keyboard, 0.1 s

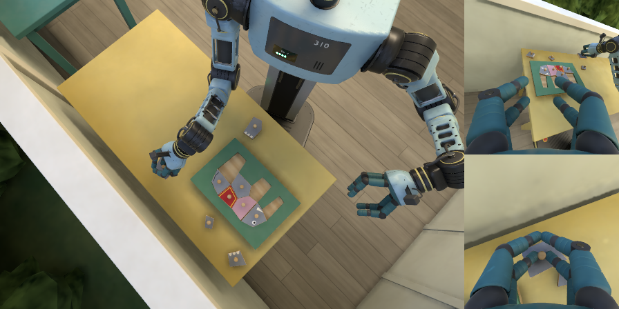R -243 873 158, -64 73 -25, -36 0 93, 0, tips 19 -7 130, 19 6 128, -19 13 131, -19 -12 131. L 323 728 45, -81 52 -27, -48 -30 83, 38, tips 19 27 131, 19 -27 131, -19 -27 131, -19 27 131. Base. Camera 976, -1 97 22, 100 1 0

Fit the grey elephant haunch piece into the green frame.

R> d5 r2 s1 q4 middle 0 1 0 ring 0 -1 0 L> x1
